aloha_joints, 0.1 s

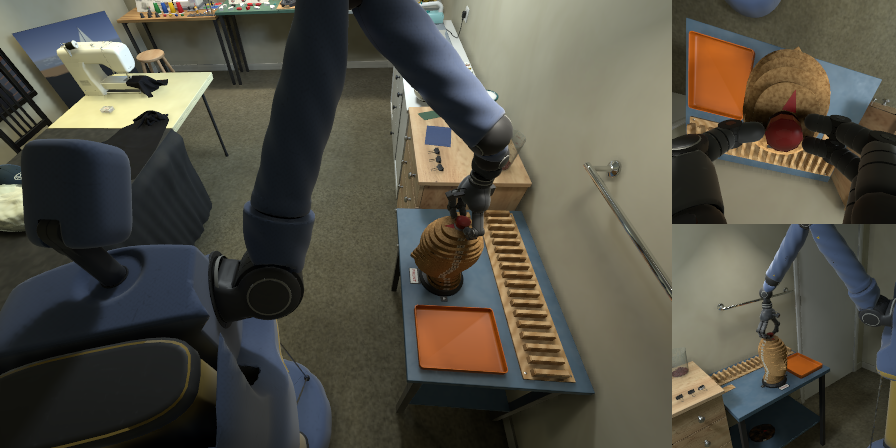R joints 153 19 97 122 30 32 118, 239 -798 310, 0 0 -100, 100 -7 0, 45, tips 0 -35 158, 15 33 160, -15 34 160. Torso joints 616. Base. Camera -281 -339 1060, 63 -9 -77, -20 -98 -5
[2.672, 0.334, 1.697, 2.125, 0.516, 0.558, 2.064, 0.30, 0.000, -0.035, 0.158, 0.015, 0.033, 0.160, -0.015, 0.034, 0.160, 0.616, 0.000, 0.000, 0.000]

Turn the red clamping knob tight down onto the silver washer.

[2.625, 0.330, 1.672, 2.119, 0.580, 0.559, 1.636, 0.31, 0.000, -0.035, 0.158, 0.015, 0.033, 0.160, -0.015, 0.035, 0.160, 0.616, 0.000, 0.000, 0.000]
